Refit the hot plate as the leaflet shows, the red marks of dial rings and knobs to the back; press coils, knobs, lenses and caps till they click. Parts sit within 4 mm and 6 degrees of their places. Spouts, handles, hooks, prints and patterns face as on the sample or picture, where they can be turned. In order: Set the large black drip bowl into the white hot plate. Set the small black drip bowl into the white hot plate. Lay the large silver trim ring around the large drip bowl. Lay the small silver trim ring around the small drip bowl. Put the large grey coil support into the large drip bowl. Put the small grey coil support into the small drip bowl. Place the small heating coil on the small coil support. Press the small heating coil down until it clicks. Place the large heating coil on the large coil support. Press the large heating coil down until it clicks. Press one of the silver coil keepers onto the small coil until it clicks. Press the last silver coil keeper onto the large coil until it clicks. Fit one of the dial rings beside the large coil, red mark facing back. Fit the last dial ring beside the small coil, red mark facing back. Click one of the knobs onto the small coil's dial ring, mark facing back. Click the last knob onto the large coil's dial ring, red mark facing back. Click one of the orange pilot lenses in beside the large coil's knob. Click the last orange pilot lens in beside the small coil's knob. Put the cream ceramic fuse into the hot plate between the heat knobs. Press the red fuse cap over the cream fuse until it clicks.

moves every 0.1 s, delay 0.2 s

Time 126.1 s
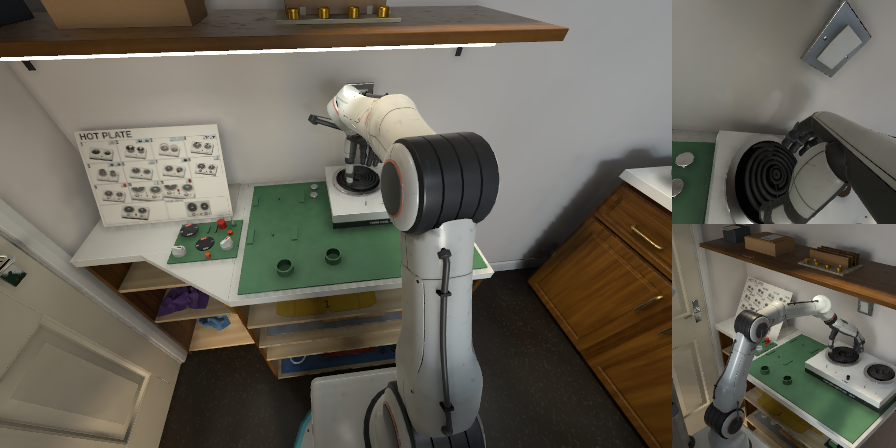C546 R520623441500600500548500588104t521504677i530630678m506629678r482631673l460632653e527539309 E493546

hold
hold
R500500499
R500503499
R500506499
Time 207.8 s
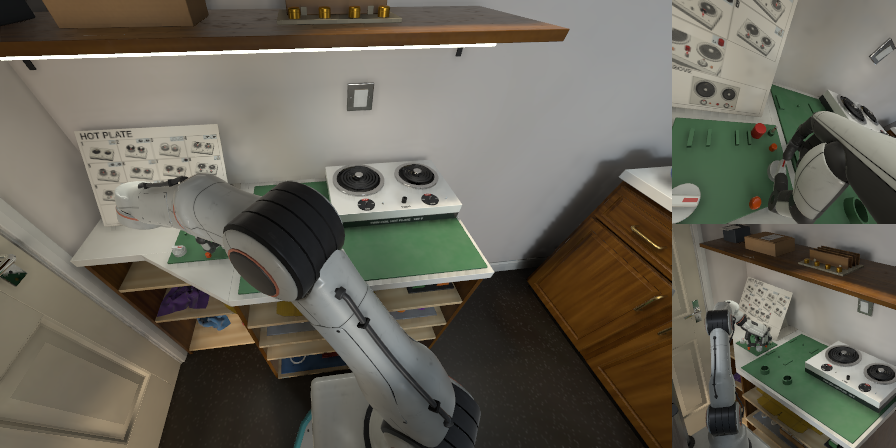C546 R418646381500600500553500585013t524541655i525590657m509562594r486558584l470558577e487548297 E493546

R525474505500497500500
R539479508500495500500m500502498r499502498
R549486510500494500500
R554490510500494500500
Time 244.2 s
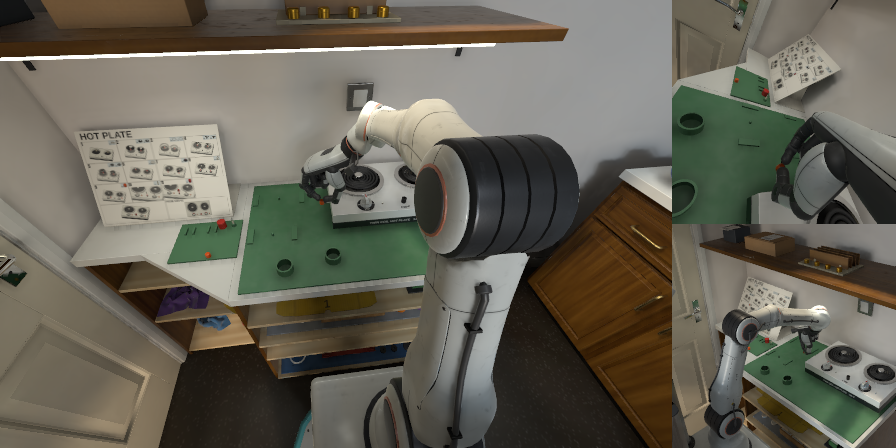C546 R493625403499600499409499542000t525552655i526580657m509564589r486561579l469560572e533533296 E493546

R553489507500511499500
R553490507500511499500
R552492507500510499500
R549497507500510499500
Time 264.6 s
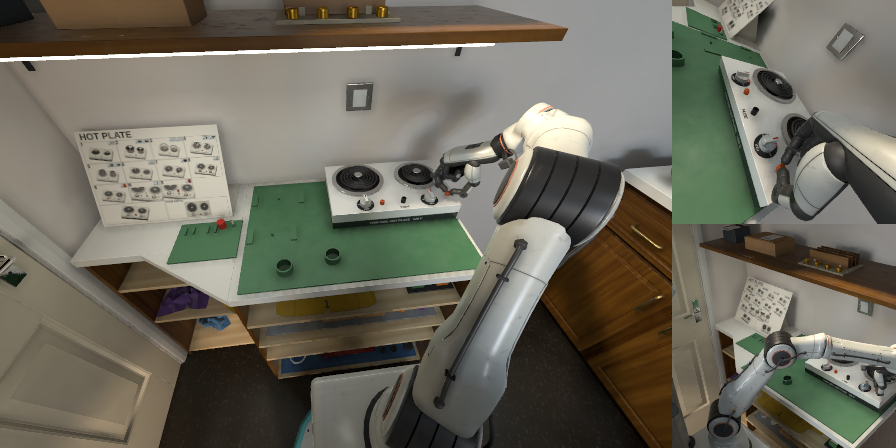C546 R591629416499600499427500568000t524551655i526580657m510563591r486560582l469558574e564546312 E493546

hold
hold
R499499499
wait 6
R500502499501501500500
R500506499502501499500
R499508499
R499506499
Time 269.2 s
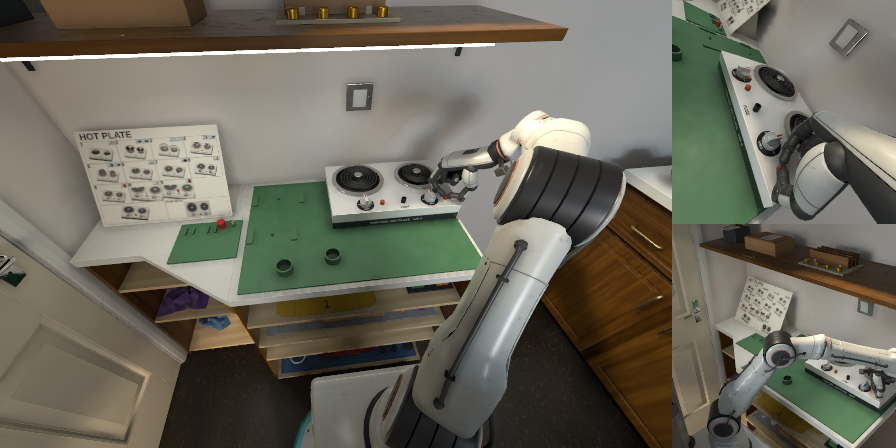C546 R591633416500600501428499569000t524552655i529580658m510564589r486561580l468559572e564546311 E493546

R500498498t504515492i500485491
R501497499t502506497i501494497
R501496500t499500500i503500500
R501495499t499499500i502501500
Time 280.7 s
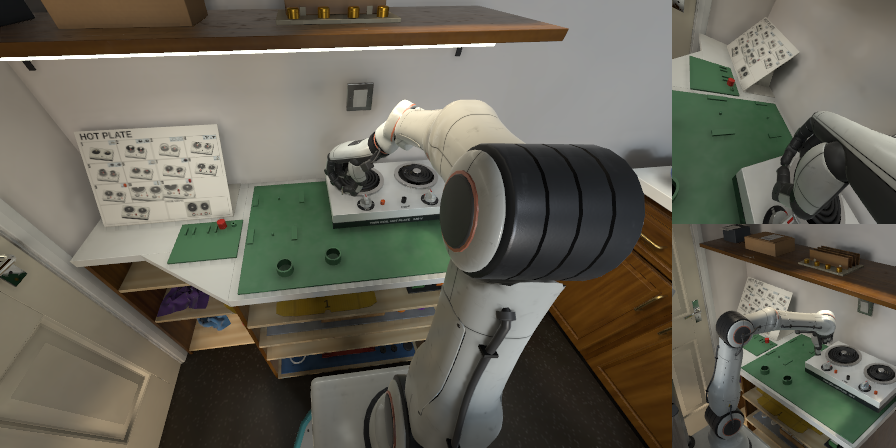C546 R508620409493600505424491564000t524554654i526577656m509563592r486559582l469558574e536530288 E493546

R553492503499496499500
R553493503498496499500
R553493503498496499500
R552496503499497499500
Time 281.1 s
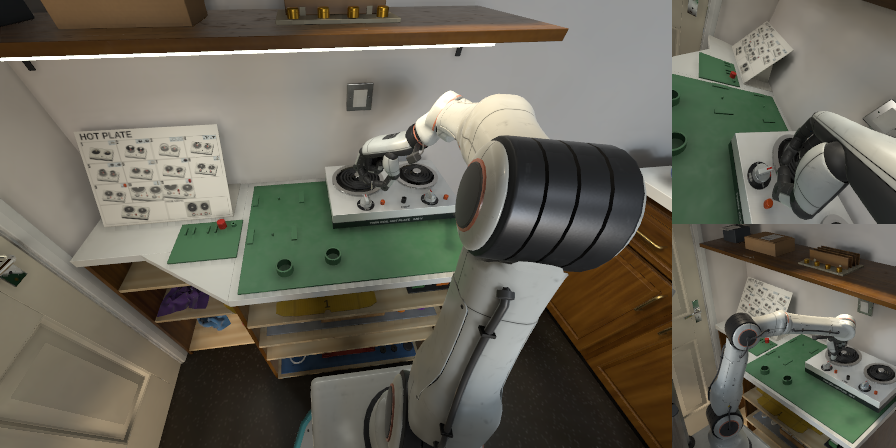C546 R530617410492600505421491560000t524554654i526578657m509563592r486560582l469558574e541532293 E493546

R548502503499497499500t501503499i501496499
R535514502
R521524501499498499500
R509523500
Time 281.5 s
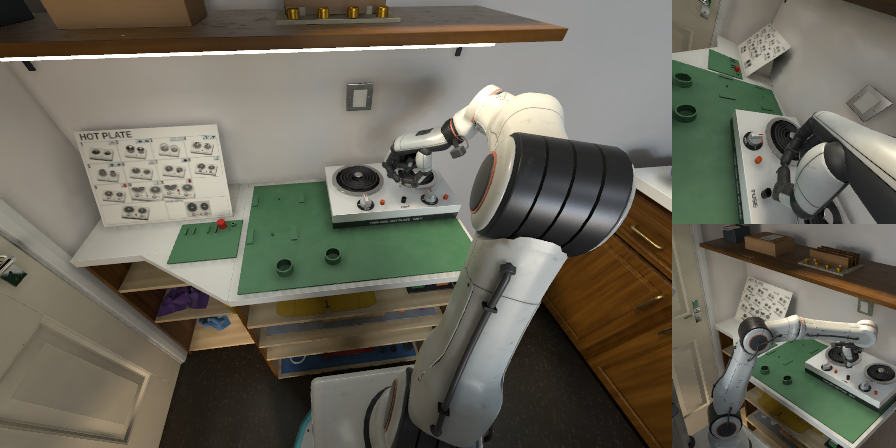C546 R551616412492600504418491556000t524554654i526578657m509563592r486560582l469558574e548535300 E493546

R503516499
R501508499
R500502499
hold
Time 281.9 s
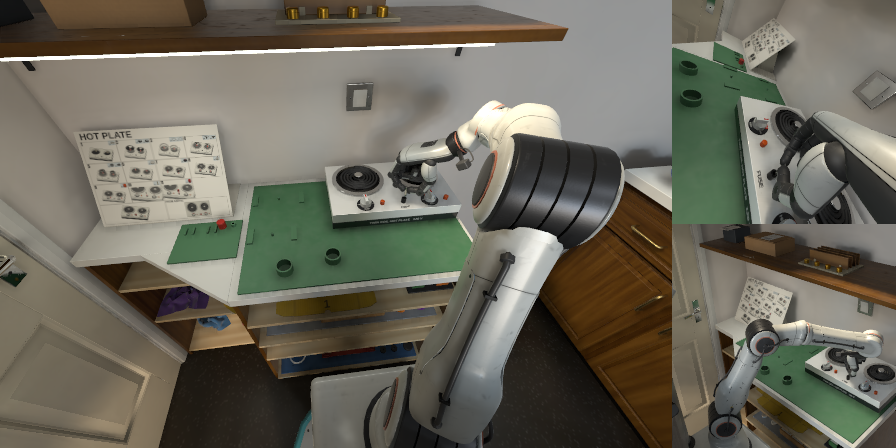C546 R555625412493600503417492555000t524554654i526577658m509563592r486560582l469558574e551538304 E493546

hold
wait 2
R499500498
hold
hold
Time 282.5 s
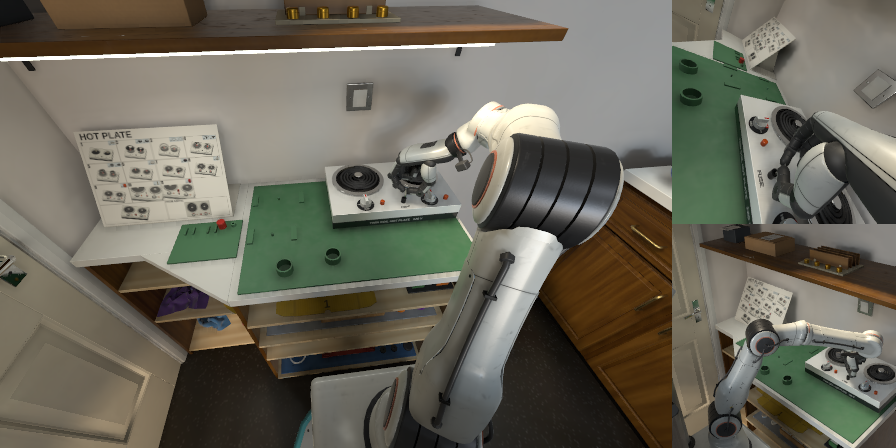C546 R555625412493600503417492555000t524554654i526577658m509563592r486560582l469558574e551538304 E493546

hold
hold
hold
R499499499
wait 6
R501500499502500502500
R501501499503500504500
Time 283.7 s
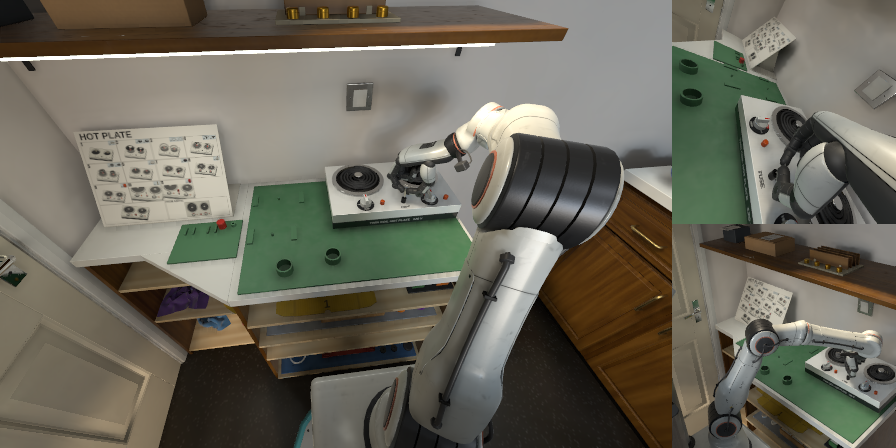C546 R555625412493600503417492555000t524554654i526577658m509563592r486560582l469558574e551538304 E493546

R501501499
Ri501496497m500501500
hold
hold
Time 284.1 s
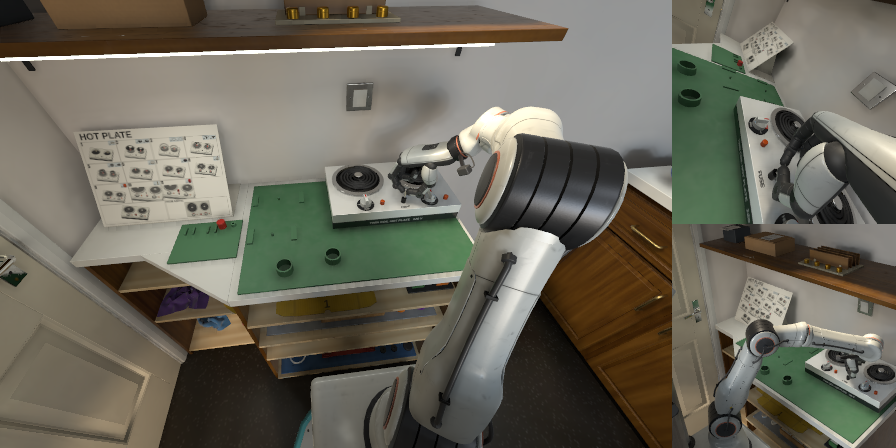C546 R555626412490599506417488555000t524554654i526577658m509563592r486560582l469558574e552538304 E493546

R500500499
R500502499
R500504498
R500504498
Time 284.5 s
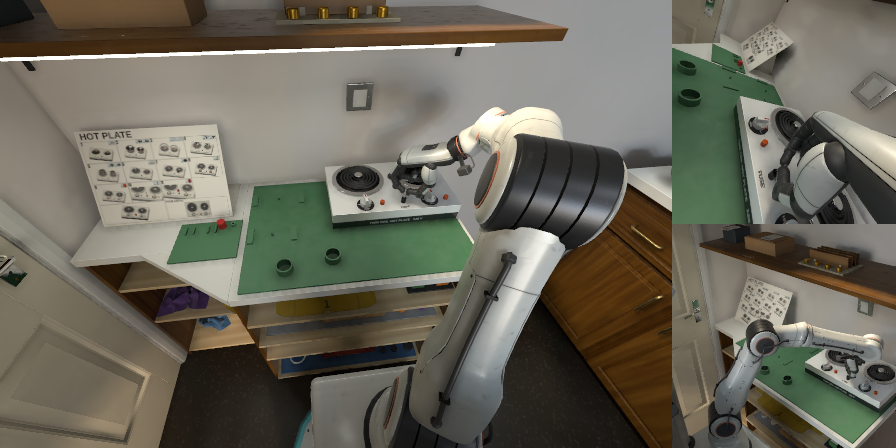C546 R555626412489599506417488555000t524554654i527577657m509564592r486560582l469558574e552538304 E493546

R500504499
R500504499
R499504499
R500503499
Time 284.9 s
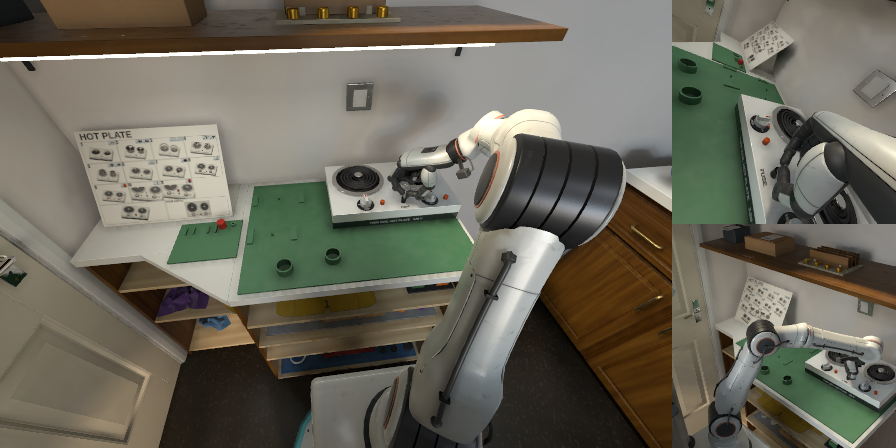C546 R555628412489599506417488555000t524554654i527577657m509564592r486560582l469558574e552538304 E493546

R500502499
hold
hold
hold
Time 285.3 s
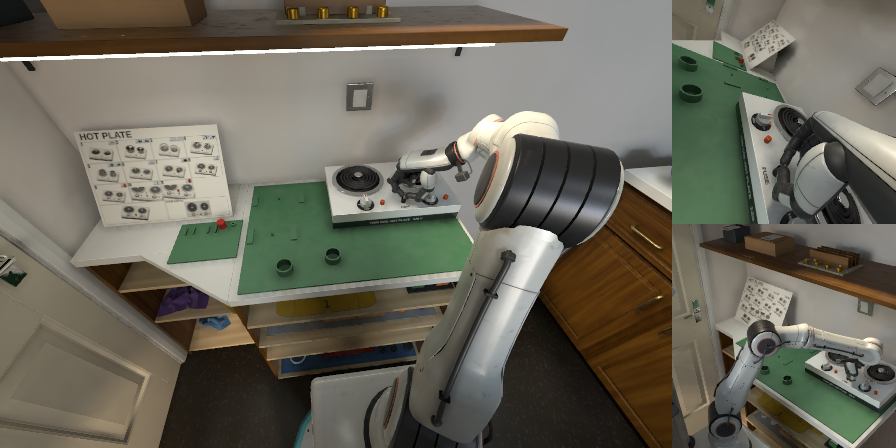C546 R555630412489599506417488555000t524554654i527577657m509564592r486560582l469558574e552538305 E493546

Rt501502499i500498499
Rt499500500i500499500
Rt500499500i500501500
Rt500498500i500502500
Rt500498500i500503500
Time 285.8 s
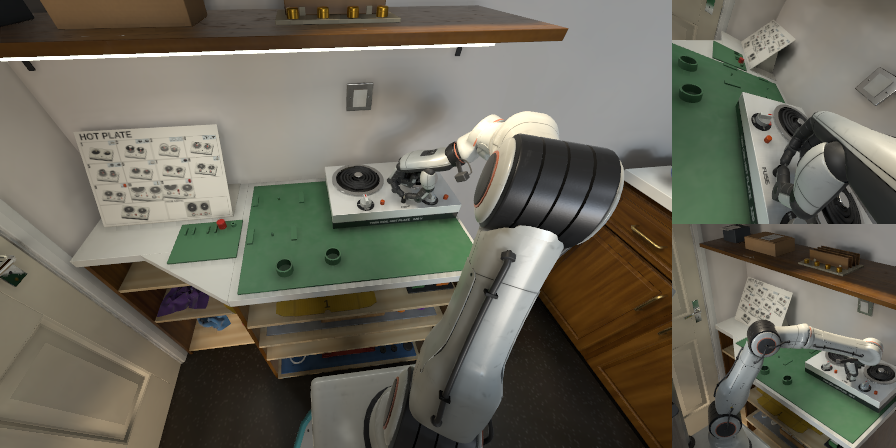C546 R555630412489599506417488555000t525554654i527577657m509564592r486560582l469558574e552538305 E493546

Rt500497500i500503500
Rt500497500i499504500m500499503r500499502l500499502
Rt500499500m500499507r500497504l501497504
Rm500500508r500496505l501496505
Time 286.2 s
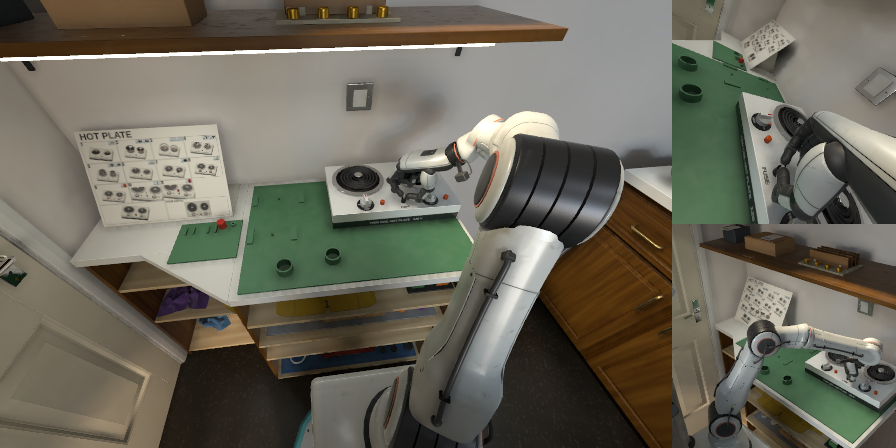C546 R555630412489599506417488555000t524551654i527580657m509564592r486560582l469558574e552538305 E493546

Rm500500504r500497505l501497504
Rm500500503r500500503l501500502
Rt500499500m500500503r500500503l501500503
R500494499r500500503
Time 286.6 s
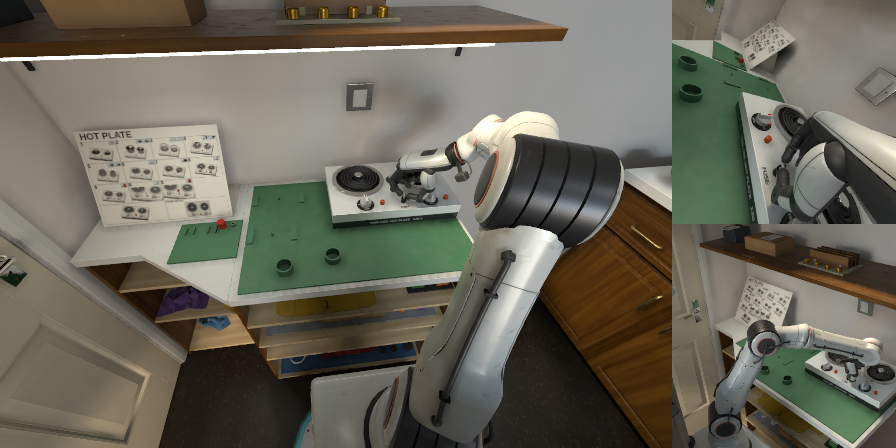C546 R555630412489599506417488555002t524550654i526584657m509563599r486556587l470554579e552538305 E493546

R500487499m500500503r500500503l500500502
R498477499m500500503r500500503l500501502
R494469498r500501502
R481471497500499500500t500495500i499506499m500499502r500501502l500501502
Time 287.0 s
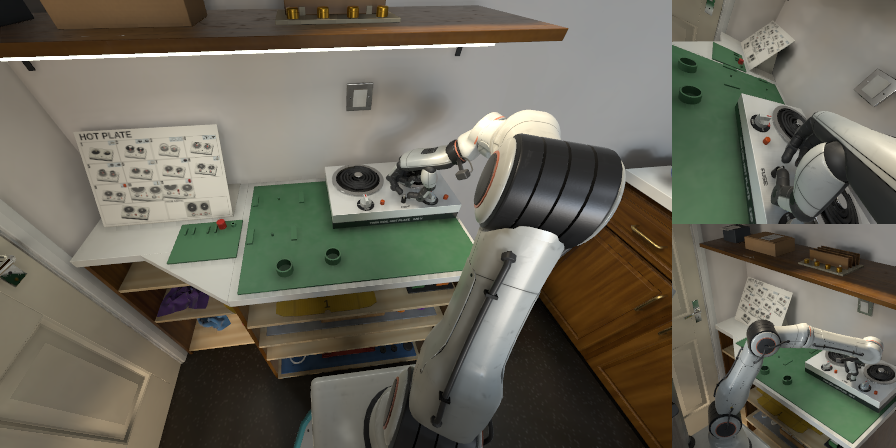C546 R555628412489599506417488555002t524549654i526584657m509563602r486556591l470554582e552538304 E493546

R463485496500498499500t500489500i498511499
R451498496
R446504495499498499500
R447505495499498499500
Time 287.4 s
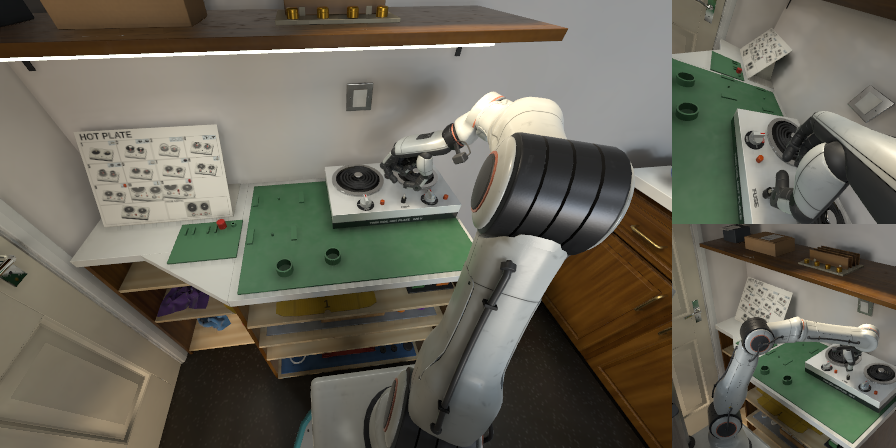C546 R546617411490599506417488554010t524544654i525589656m509562605r486557594l469555584e548535300 E493546

R446506495
R446506495500498500500
R447506495500498500500
R447506495500498499500
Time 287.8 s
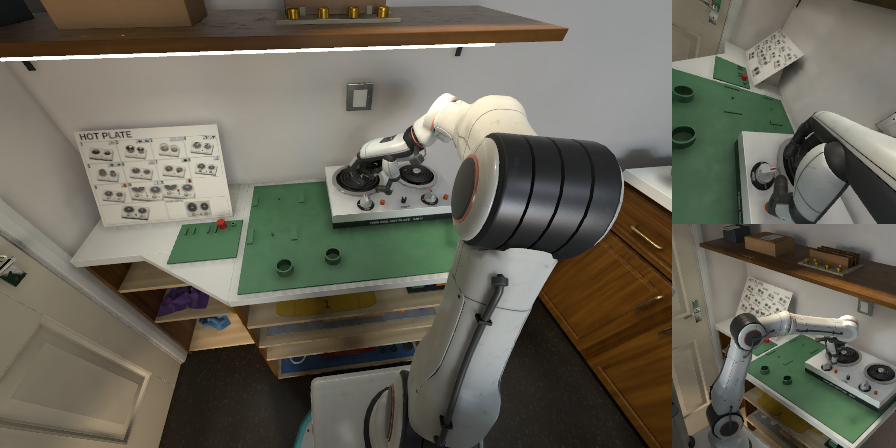C546 R526620410492600504415491552018t524538654i524594656m509561605r486557594l469555585e541533296 E493546

R446507495
R447506495501498500500
R448506495501498500500
R447506495500498500500
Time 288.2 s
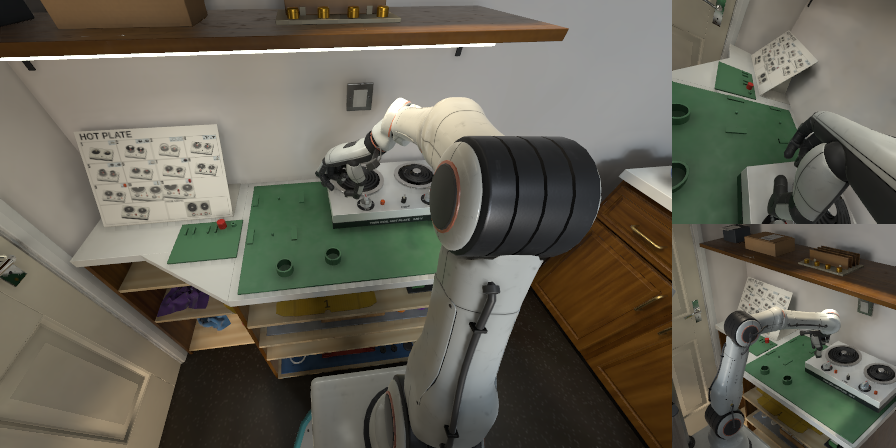C546 R503623408494600502414494550019t524538654i524595656m509561605r486557594l469555585e535532295 E493546

R446506495
R447506495500498500500
R447506495
R447506496501498500500
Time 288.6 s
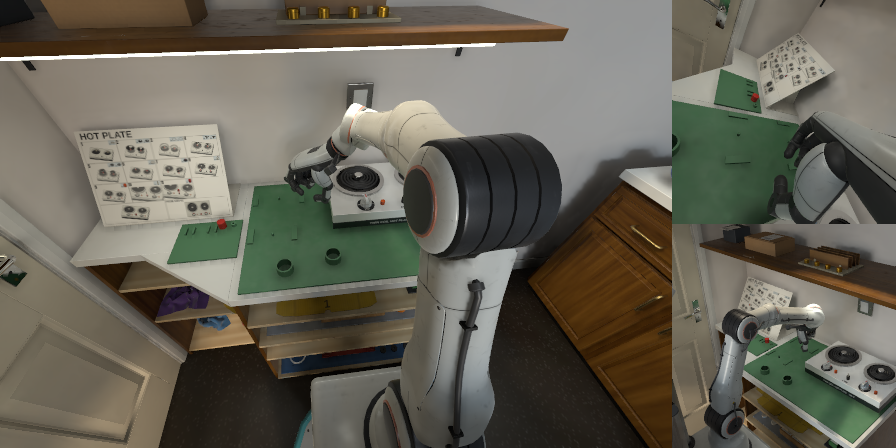C546 R477626406496600501412496547019t524538654i524595656m509561605r486557594l469555585e529533297 E493546

R448506496501498500500
R447506495500498500500
R446506495
R447506496500499500500
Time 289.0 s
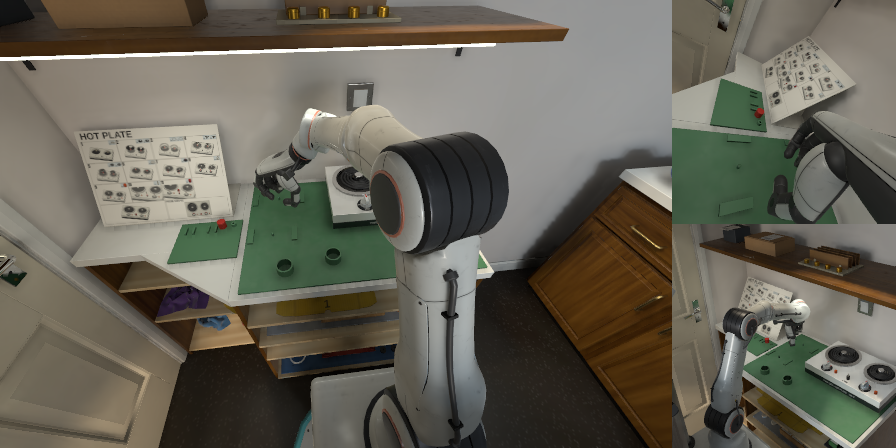C546 R454629405498600501411497545019t524538654i524595656m509561605r486557594l469555585e522536301 E493546

R447506496500498500500
R447506496501498500500
R447506496501498500500
R453509496
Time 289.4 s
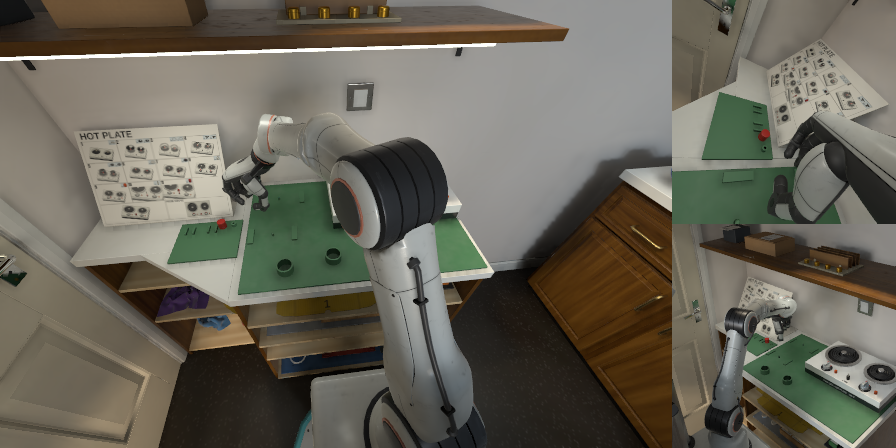C546 R430632403499600499409500542019t524538654i524595656m509561605r486557594l469555585e512541307 E493546

R463514497500499501500
R476516498
R489515499
R498510500
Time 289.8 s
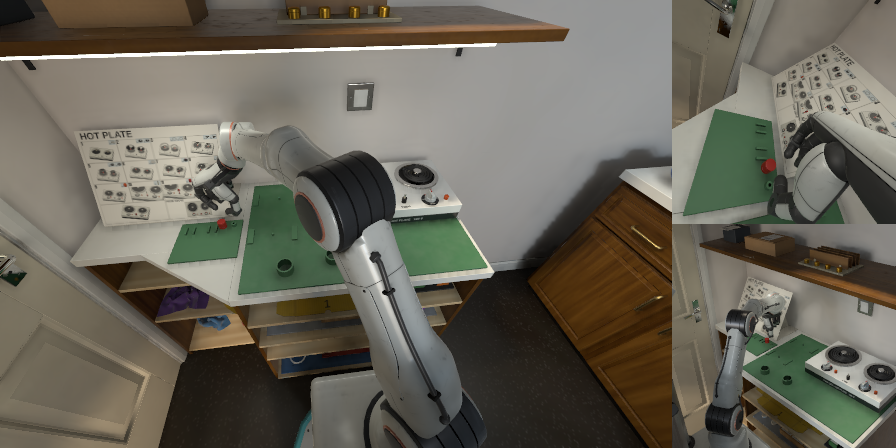C546 R412636402501600499409501541019t524538654i524595656m509561605r486557594l469555585e502548312 E493546

hold
R502500500
hold
hold
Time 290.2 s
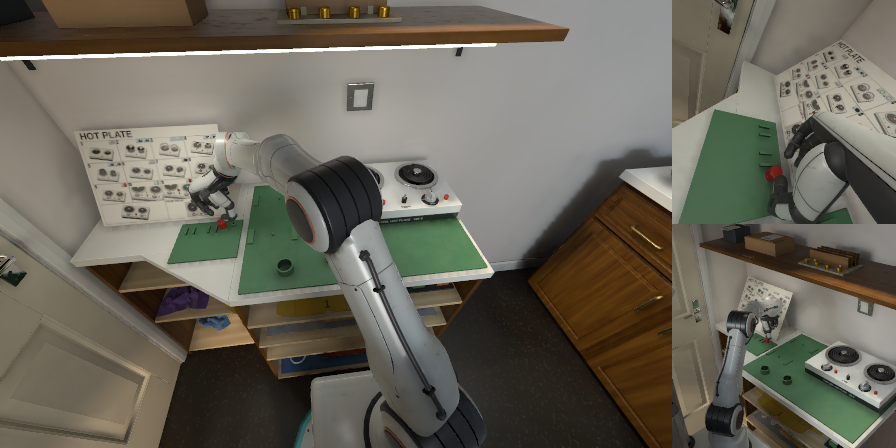C546 R407642401500600499408501540019t524538654i524595656m509561605r486557594l469555585e500550314 E493546

hold
hold
hold
R502499499
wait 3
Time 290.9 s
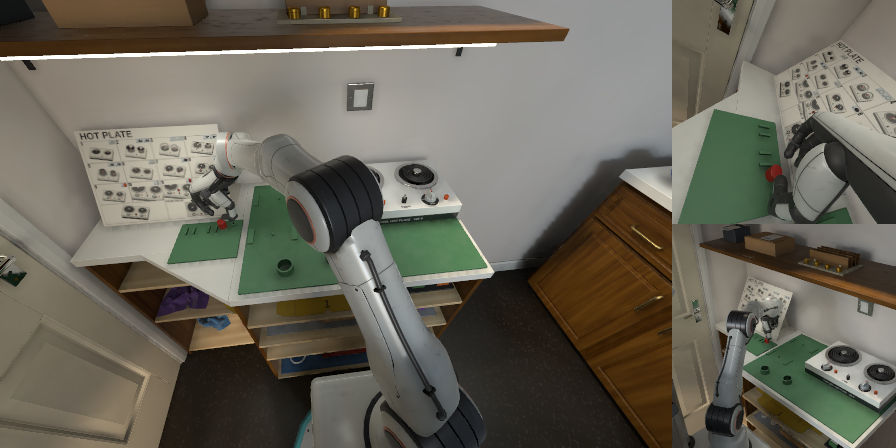C546 R407642401500600499408500540019t524538654i524595656m509561605r486557594l469555585e500550313 E493546

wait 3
R501504499500499500500
R501509499
R501512500
R501509500
R501505499
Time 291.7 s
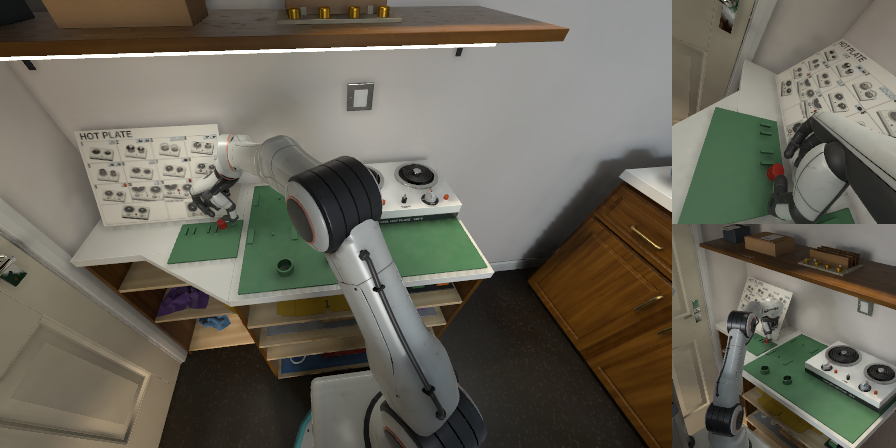C546 R407644401500600499408500539019t524538654i524595656m509561605r486557594l469555585e500551314 E493546

hold
hold
Rt500504500i500498500
Rt500507500i500495500
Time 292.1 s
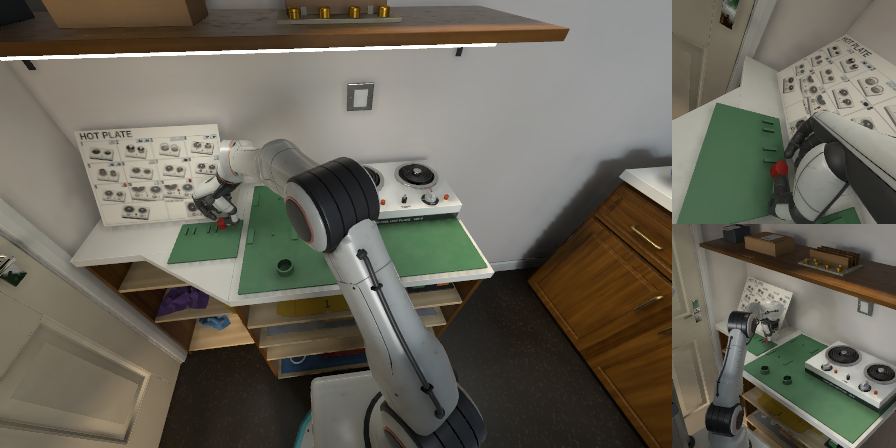C546 R407647401500600499408500539019t524538654i524595656m509561605r486557594l469555585e499551315 E493546

Rt500506500
Rt500503500i500495500
Ri500495500
Rt500501500
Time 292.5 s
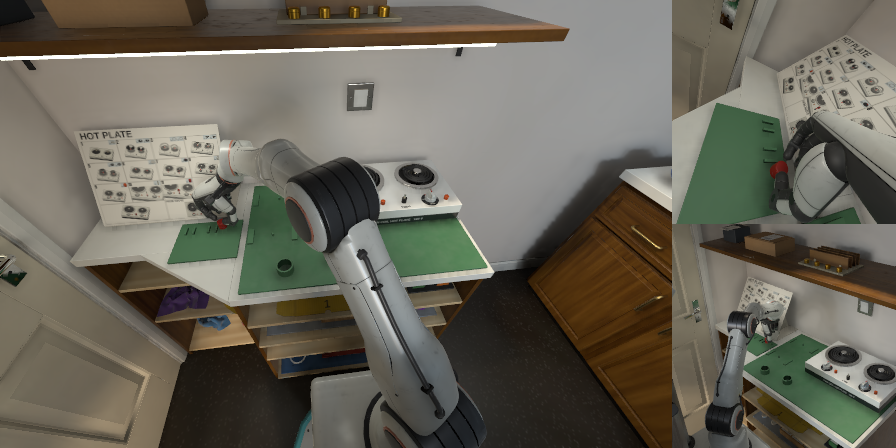C546 R407647401500600499408500539010t524544654i525590656m509561605r486557594l469555585e499551315 E493546

Rt500502500i500495500
Rt500503500i500495500
Rt500499500i500499500
Rt501503498i501497498m499501499r500500499l501500499
Rt501508497i501493496m500500496r500500496l501501496
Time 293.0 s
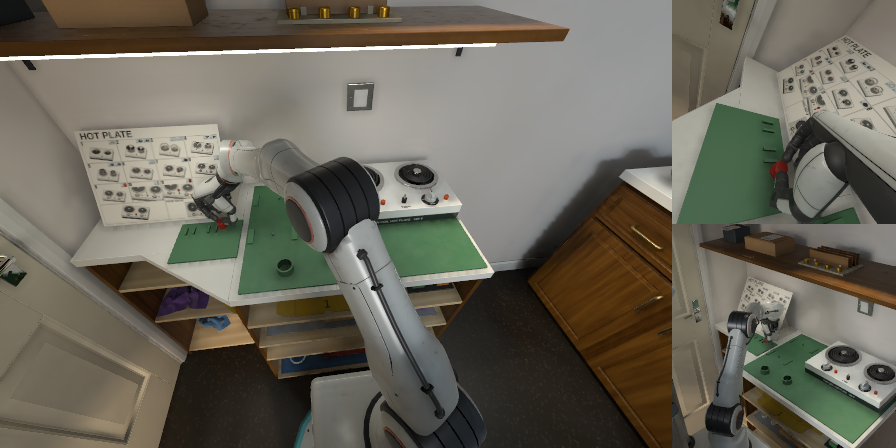C546 R407647401500600499408500539007t524545655i525585657m509561605r486557594l469555585e499551315 E493546

Rt502511496i502490495m500499495
Rm500500495r500500496l501501496
Rt501512495i502489495m500500495r500500496l501501496
Rm500500496r500500496
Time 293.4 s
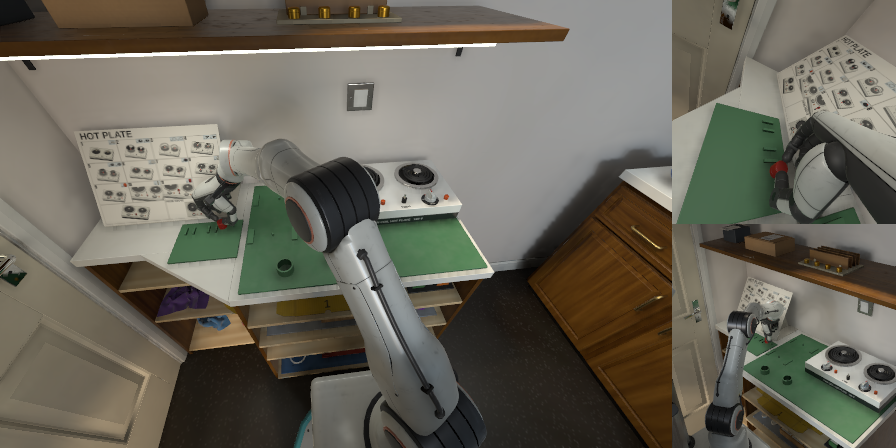C546 R407647401500600499408500539006t524545655i525585656m509561602r486557590l470556581e499551315 E493546

Rm500500496r500501496l500501497
Rm500500496r499501496l500501497
R502498499m500500496r499501496l500501497
R502491499m500500496r499501496l500501497
